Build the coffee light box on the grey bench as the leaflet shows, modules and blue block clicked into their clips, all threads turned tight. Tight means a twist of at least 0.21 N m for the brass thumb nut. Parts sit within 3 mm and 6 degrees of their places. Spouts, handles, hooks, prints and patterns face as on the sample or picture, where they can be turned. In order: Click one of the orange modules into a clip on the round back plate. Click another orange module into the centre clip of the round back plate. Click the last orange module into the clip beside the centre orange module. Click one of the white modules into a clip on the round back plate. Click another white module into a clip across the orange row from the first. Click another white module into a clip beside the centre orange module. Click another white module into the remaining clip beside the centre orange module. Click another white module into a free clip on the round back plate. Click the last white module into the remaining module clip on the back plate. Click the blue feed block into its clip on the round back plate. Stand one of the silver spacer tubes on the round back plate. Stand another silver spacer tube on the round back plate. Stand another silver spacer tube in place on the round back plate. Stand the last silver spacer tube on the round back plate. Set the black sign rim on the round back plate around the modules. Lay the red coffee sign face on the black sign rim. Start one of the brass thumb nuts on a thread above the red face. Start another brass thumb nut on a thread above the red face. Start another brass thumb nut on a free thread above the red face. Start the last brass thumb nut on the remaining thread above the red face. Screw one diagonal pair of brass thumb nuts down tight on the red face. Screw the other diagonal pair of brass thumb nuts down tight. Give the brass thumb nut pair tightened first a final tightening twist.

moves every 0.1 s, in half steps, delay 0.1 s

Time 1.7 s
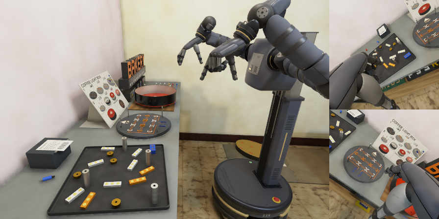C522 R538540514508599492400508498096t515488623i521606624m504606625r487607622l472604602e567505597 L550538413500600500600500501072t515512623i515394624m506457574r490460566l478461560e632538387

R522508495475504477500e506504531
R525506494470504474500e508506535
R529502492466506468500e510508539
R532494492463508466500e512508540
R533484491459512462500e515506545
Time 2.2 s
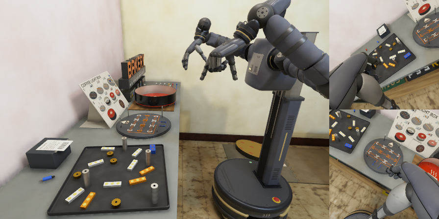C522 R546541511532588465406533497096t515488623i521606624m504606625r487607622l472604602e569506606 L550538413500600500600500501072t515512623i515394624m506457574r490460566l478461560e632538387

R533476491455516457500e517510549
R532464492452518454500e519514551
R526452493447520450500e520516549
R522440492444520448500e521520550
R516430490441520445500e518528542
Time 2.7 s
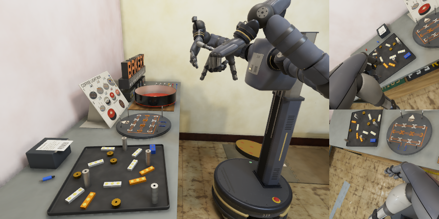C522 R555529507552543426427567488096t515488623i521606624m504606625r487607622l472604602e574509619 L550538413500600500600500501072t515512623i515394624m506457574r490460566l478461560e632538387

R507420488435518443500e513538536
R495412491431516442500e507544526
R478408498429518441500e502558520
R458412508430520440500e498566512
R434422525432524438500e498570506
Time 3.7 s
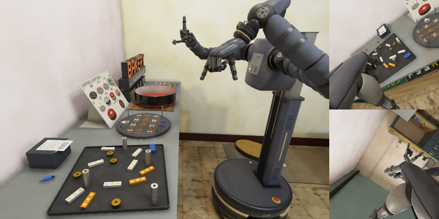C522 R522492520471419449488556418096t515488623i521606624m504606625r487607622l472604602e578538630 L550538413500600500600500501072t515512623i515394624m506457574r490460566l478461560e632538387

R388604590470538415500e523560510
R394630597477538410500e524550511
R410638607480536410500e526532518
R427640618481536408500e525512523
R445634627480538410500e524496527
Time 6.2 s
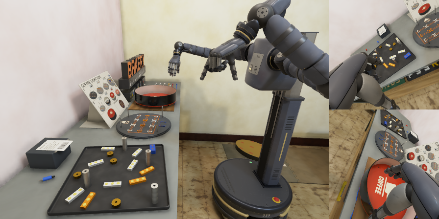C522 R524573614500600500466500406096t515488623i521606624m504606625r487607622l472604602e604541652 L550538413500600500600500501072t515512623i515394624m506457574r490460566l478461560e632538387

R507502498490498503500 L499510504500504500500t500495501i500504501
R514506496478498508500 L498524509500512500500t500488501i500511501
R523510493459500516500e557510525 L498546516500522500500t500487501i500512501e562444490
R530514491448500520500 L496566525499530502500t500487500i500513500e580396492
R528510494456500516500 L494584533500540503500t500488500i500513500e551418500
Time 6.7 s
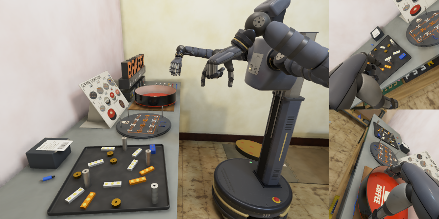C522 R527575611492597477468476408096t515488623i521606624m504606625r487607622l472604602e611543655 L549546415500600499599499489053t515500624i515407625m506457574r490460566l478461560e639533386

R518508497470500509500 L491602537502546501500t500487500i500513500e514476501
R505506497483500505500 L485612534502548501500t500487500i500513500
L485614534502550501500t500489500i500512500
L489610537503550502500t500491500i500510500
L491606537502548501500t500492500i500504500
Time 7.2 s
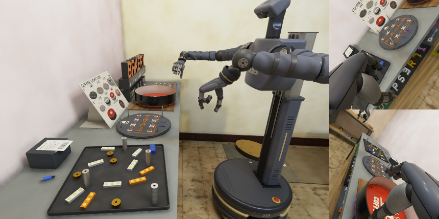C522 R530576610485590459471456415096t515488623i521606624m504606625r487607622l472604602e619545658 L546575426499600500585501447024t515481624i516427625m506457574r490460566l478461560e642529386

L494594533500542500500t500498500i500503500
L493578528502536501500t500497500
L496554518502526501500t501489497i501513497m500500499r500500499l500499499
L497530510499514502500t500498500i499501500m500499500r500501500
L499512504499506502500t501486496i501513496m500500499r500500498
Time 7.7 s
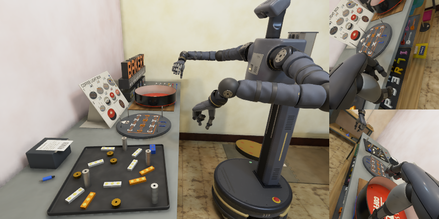C522 R530576610486590459471456415096t515488623i521606624m504606625r487607622l472604602e619545658 L544596433499600502562502422009t516471623i516437624m506457574r490460566l478461559e634549389

L500502503500502500500t499504501i499494501m500500501r500500501l501500501
hold
Lr500500501
Lt500504501 B500500501
B500500507
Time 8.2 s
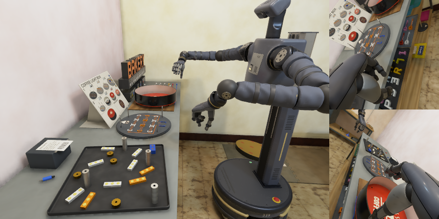C522 R530576610486590459471456415096t515488623i521606624m504606625r487607622l472604602e619545658 L544597433499600501561502421014t515474624i515432625m506456575r490460566l479461560e633550389

B500500520
R500498497 L502500497 B500500535
R499498494 B500500548
B500500557
R500500497 L501500498 B500500565
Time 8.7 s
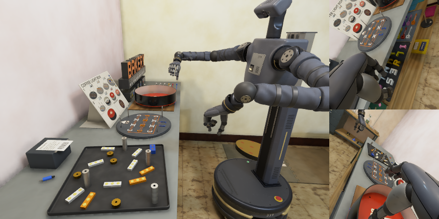C522 R521576593491590457481456412096t515488623i521606624m504606625r487607622l472604602e606545653 L556597420499600501570502429016t515475624i515432625m506456575r490460566l479461560e646550387

L501500498 B500500570
B500500571
B500500570
B500500566
R500500500 B500500560
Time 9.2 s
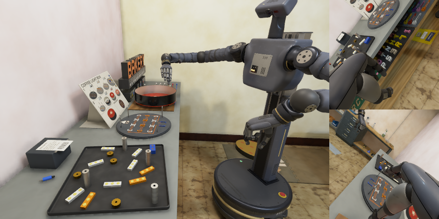C522 R508576553502590456505456410096t515488623i521606624m504606625r487607622l472604602e574545634 L588597395498600501587502450016t515475624i515432625m506456575r490460566l479461560e683550387

B500500550
B500500538
R500500503 L499500502 B500500525
R499500504 B500500512
R499500504 L496498502 B505500502
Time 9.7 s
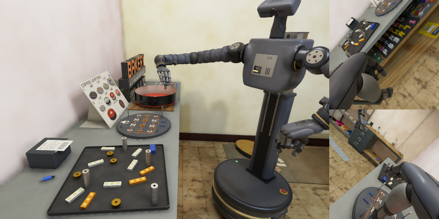C522 R506576529509590457519457412096t515488623i521606624m504606625r487607622l472604602e557545617 L609597385498600501593502464016t515475624i515432625m506456575r490460566l479461560e707550393

B515500498
B527500498
B538500499
B547500498
B554500498
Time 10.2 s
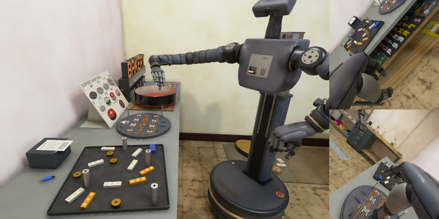C522 R494576523509590457519456412096t515488623i521606624m504606625r487607622l472604602e547545611 L597596378498600501593502464016t515475624i515432625m506456575r490460566l479461560e697550388

B560500498
B563500498
B563500498
R500500500 B561500498
B557500498
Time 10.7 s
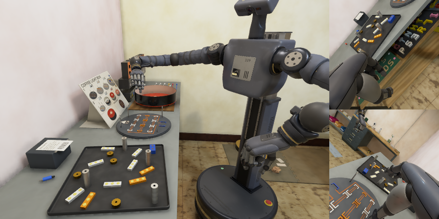C522 R465577506509590457518456412096t515488623i521606624m504606625r487607622l472604602e520545595 L567597361498600501593502463016t515475624i515432625m506456575r490460566l479461560e668550370

B551500498
B542500499
B532500499
B520500499
B509500499
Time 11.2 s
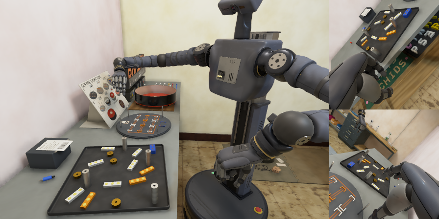C522 R444577495509590457517456412096t515488623i521606624m504606625r487607622l472604602e498545582 L545597349499600501593502462016t515475624i515432625m506456575r490460566l479461560e645550356

B501500494
B499500482
L500500503 B499500467
R498502503 B500500453
L496500502 B500500443
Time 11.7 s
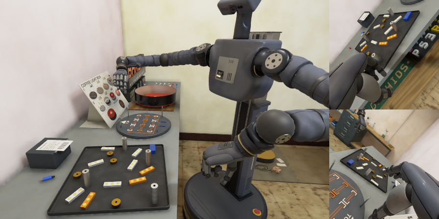C522 R445576506505590457511457411096t515488623i521606624m504606625r487607622l472604602e501545586 L535597353498600501590502456016t515475624i515432625m506456575r490460566l479461560e636550353

R499500504 L498498503 B500500435
B500500431
B500500429
B500500430
B500500433
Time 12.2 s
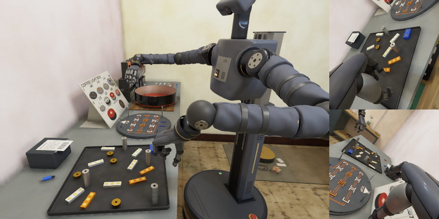C522 R455576546494590457488456411096t515488623i521606624m504606625r487607622l472604602e529545608 L502597375499600501575502434016t515475624i515432625m506456575r490460566l479461560e602551349

B500500441
B500500451
B500500462
B500500475
R500500497 L501500496 B501500490
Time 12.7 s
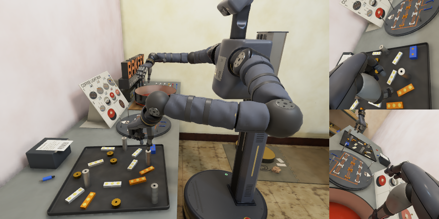C522 R469576573485590459471456415096t515488623i521606624m504606625r487607622l472604602e556545621 L482597396499600501561502421016t515475624i515432625m506456575r490460566l479461560e572551352

R499500494
hold
L501502498
hold
hold
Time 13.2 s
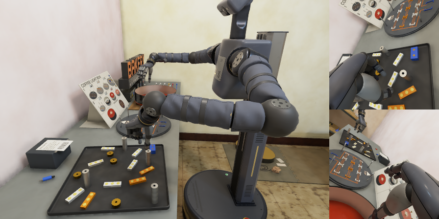C522 R469576573485590459470456415096t515488623i521606624m504606625r487607622l472604602e558545621 L482597397499600501561502420016t515475624i515432625m506456575r490460566l479461560e570550352

hold
L500500500
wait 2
L505510497
L509520492
L509522489500498500500
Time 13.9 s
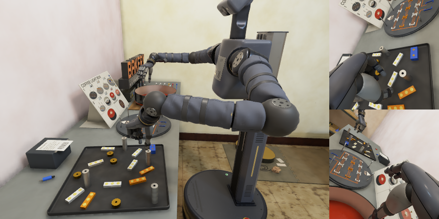C522 R469576573485590459470456415096t515488623i521606624m504606625r487607622l472604602e558545621 L482598396499600501561502420016t515475624i515432625m506456575r490460566l479461560e571550352

L507520491
L507514495
hold
hold
hold
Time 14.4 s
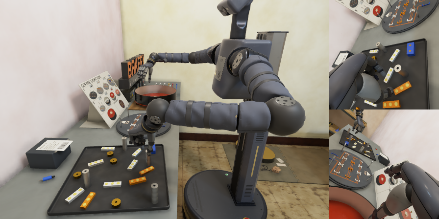C522 R469576573485590459470456415096t515488623i521606624m504606625r487607622l472604602e558545621 L484602395499600501561502421016t515475624i515432625m506456575r490460566l479461560e573549351

L500512500
L500528500
L500550500
L498566499
L498566499
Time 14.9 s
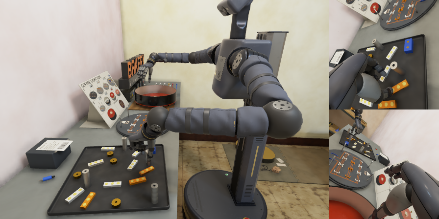C522 R469576573485590459470456415096t515488623i521606624m504606625r487607622l472604602e558545621 L484610395499600501561502421016t515475624i515432625m506456575r490460566l479461560e572551352

L500556500
L502538501
L500526500
L500520500
L500516500
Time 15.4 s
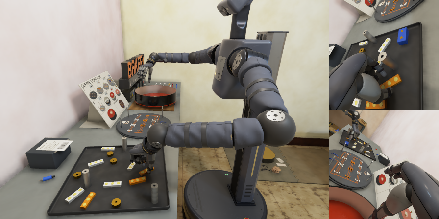C522 R469576573485590459470456415096t515488623i521606624m504606625r487607622l472604602e558545621 L484622395499600502561502421016t515475624i515432625m506456575r490460566l479461560e572558354

L500508500
hold
hold
L500504500t500494500i500503501
hold
Lt500494500i500505500
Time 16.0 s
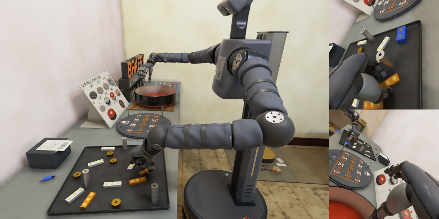C522 R469576574485590459470456415096t515488623i521606624m504606625r487607622l472604602e558545621 L484623395499600501561502421014t515474625i515433626m506456575r490460566l479461560e572560355

L500506500t500494500i500507500
Lt500494500i500507500
Lt500494500i501506500
L500504500t500497499
L500494500t500493498i501507498m500500499r500500499l500500499
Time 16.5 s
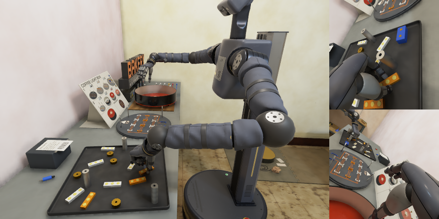C522 R470576574485590459470456415096t515488623i521606624m504606625r487607622l472604602e558545621 L484623395499600501561502421007t515469625i516439626m506456575r490460566l479461560e572559355

L500478500t501488496i502511496m500500497r500500497l500500497
L500446500t501486496i502513495
L500420503m500500497r500500497l501500497
L499404517500496500500m500500497r500500497
L497404539500492500500m500500497r500500497l501500498
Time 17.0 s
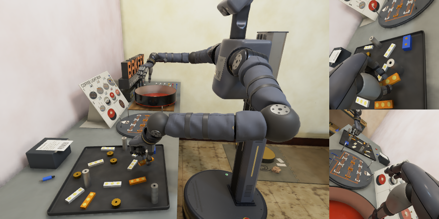C522 R469576573485590459470456415096t515488623i521606624m504606625r487607622l472604602e558545621 L484610395499600501562502421005t515468625i516441626m506456571r490460563l479461557e572554353

L494430572501486498500t502487496m500500497r500500497l500500498
L492462601501482498500
L490486612500480500500m500500497r500500497l500500498
L489496614500478500500
L489500617500478500500i502512496m500500497r500499498l500499498
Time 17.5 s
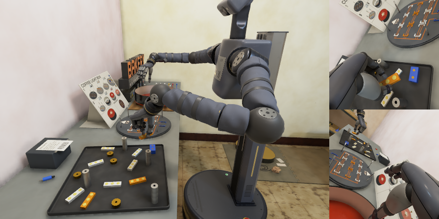C522 R469576573485590459470456415096t515488623i521606624m504606625r487607622l472604602e558545621 L482597419499600501573501432005t515468625i516440626m506456567r491460559l479460553e565557355

L489500617500478500500
L490500615500476500500m500500497r499499499l500499499
L490500615502476501500
L490500615502478501500
L490498615500478500500m500499499r500499499l500499499
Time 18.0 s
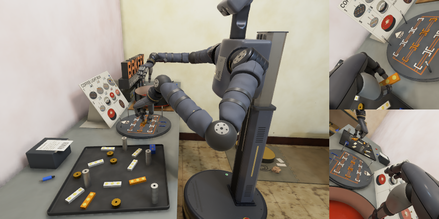C522 R469576573485590459470456415096t515488623i521606624m504606625r487607622l472604602e558545621 L479597451499600501586502449005t515468625i516440626m507456563r490459557l479459552e545575373

L489498617500478500500
L489500617500478500500
L492500616500478500500r500498499
L490500615500478500500
L490500615500478500500
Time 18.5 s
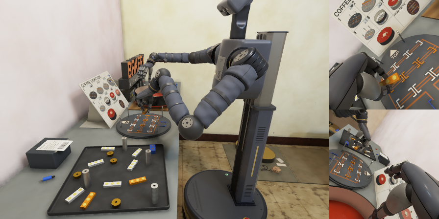C522 R469576574485590459470456415096t515488623i521606624m504606625r487607622l472604602e558545621 L476597484499600501595501468006t515468625i516440626m507455562r490457556l478458551e526584404

L492500613499478502500e469492616
L493500602500482503500e476486604
L494500585502484501500e487486587
L497500559500488500500e493488561
L498498534500494500500e489484533
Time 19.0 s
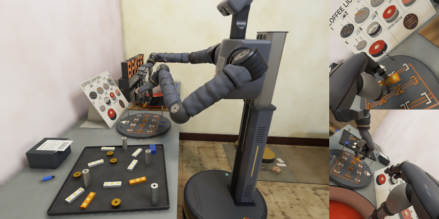C522 R469576574485590459470456415096t515488623i521606624m504606625r487607622l472604602e558545621 L473597511499600500599501486006t515468625i516440626m507455562r490457556l478458551e519582434

L499500514e493488509
hold
L500500500502500501500
L501500498
hold
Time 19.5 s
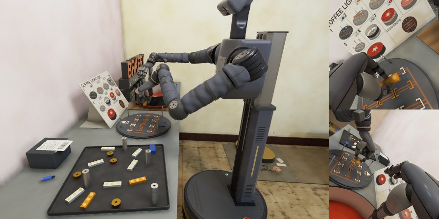C522 R469576573485590459470456415096t515488623i521606624m504606625r487607622l472604602e558545621 L473597514498600500599502488006t515468625i516440626m507455562r490457556l478458551e517579438

L498500499
L498510499
L500524497
L500546497
L500564497498502499500
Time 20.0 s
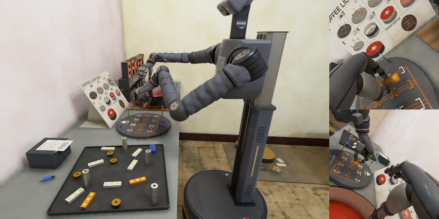C522 R469576574485590459470456415096t515488623i521606624m504606625r487607622l472604602e558545621 L473601514498600500599502488006t515468625i516440626m507455562r490457556l478458551e518581438

L500570497
L500564500
L500546500
L501528498
L503514500t503488496
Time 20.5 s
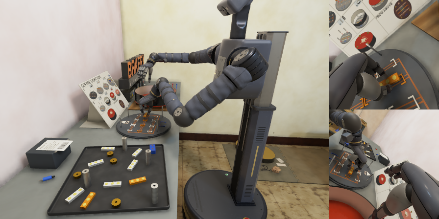C522 R469576574485590459470456415096t515488623i521606624m504606625r487607622l472604602e558545621 L472617514499600500599501487006t515468625i516440626m507455562r490457556l478458551e523587436

hold
hold
hold
hold
L500504500502502501500
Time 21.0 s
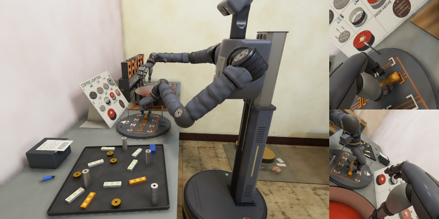C522 R469576574485590459470456415096t515488623i521606624m504606625r487607622l472604602e558545621 L473618514499600500599501487006t517468624i516440626m507455562r490457556l478458551e524587435

L500508500502506501500
L501510498
L500508497e497498495
L498508499t500488497
L500506500
